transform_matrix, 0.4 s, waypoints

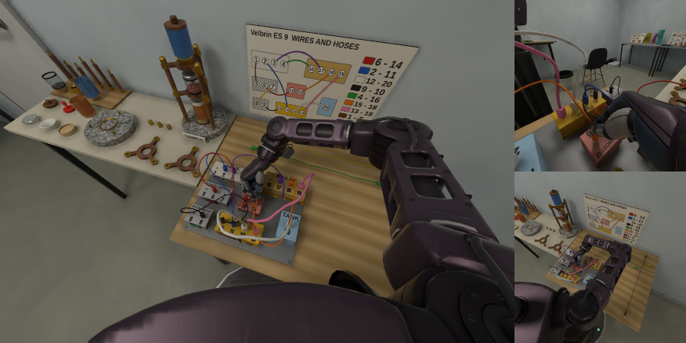R 352 -21 80, -64 -8 -77, -12 99 0, 0, tips 15 36 105, 15 44 106, 5 36 61, -8 34 54, -18 33 49. Base. Head -5 57. Camera 119 -8 579, 54 -4 -84, -8 -100 0
matrix: -0.761 -0.121 -0.637 0.352 -0.095 0.993 -0.076 -0.021 0.642 0.003 -0.767 0.080; gripper: 0.000; thumb: 0.015 0.036 0.105; index: 0.015 0.044 0.106; middle: 0.005 0.036 0.061; ring: -0.008 0.034 0.054; little: -0.018 0.033 0.049
base: 0.000 0.000 0.000
head: -0.084 0.999

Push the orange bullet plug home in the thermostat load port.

matrix: -0.762 -0.121 -0.636 0.351 -0.092 0.993 -0.079 -0.024 0.640 -0.001 -0.768 0.066; thumb: 0.016 0.059 0.094; index: 0.019 0.021 0.095; middle: 0.005 0.036 0.057; ring: -0.008 0.034 0.051; little: -0.017 0.033 0.047
head: -0.086 0.999
